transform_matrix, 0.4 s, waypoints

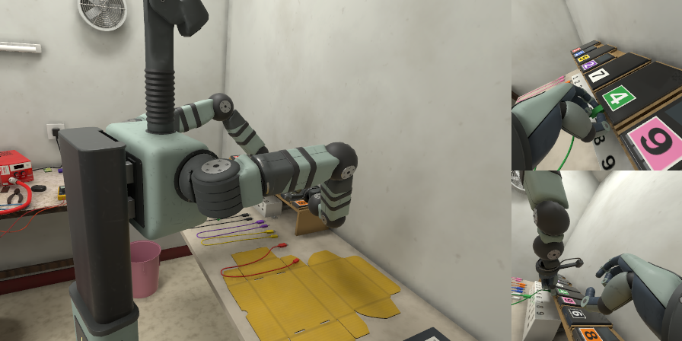R 562 -3 216, 24 83 -50, 54 31 78, 13, tips 14 21 91, 14 58 91, 5 36 62, -8 34 56. L 647 213 104, 48 -13 -87, -26 -97 0, 4, tips 15 -28 90, 15 -53 92, 5 -36 62, -8 -34 56. Base. Camera -311 -718 647, 65 68 -33, 74 -67 8
right matrix: -0.806 0.541 0.241 0.562 0.458 0.311 0.832 -0.003 0.375 0.781 -0.499 0.216; gripper: 0.013; thumb: 0.014 0.021 0.091; index: 0.014 0.058 0.091; middle: 0.005 0.036 0.062; ring: -0.008 0.034 0.056
left matrix: 0.837 -0.259 0.481 0.647 -0.226 -0.966 -0.127 0.213 0.498 -0.003 -0.867 0.104; gripper: 0.004; thumb: 0.015 -0.028 0.090; index: 0.015 -0.053 0.092; middle: 0.005 -0.036 0.062; ring: -0.008 -0.034 0.056
base: 0.000 0.000 0.000

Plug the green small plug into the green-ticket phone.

right matrix: -0.806 0.541 0.241 0.562 0.459 0.312 0.832 -0.003 0.375 0.781 -0.499 0.216; thumb: 0.015 0.021 0.091; index: 0.014 0.057 0.091
left matrix: 0.837 -0.261 0.481 0.648 -0.227 -0.965 -0.129 0.212 0.498 -0.001 -0.867 0.103; gripper: 0.000; thumb: 0.016 -0.041 0.084; index: 0.017 -0.042 0.086; middle: 0.005 -0.036 0.059; ring: -0.008 -0.034 0.054
